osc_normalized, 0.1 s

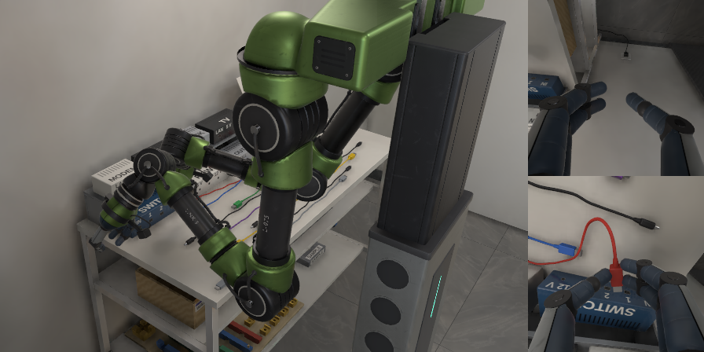R 572 -52 868, 8 5 -100, -36 93 2, 10, tips 0 -14 144, 12 14 146, -12 14 146. L 493 276 971, 43 -1 -90, 1 100 0, 24, tips 0 21 145, 12 -20 147, -12 -20 147. Base. Camera -354 920 1764, 48 -71 -51, -82 -57 3

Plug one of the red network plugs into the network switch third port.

[0.054, -0.032, -0.066, 0.010, 0.005, -0.056, 1.00, 0.000, 0.000, 0.000, 0.000, 0.000, 0.000, 0.000, 0.000, 0.000, 0.000, 0.000, 0.000, 0.000, 0.000, 0.000, 0.62, 0.000, 0.000, 0.000, 0.000, 0.000, 0.000, 0.000, 0.000, 0.000, 0.000, 0.000, 0.000]
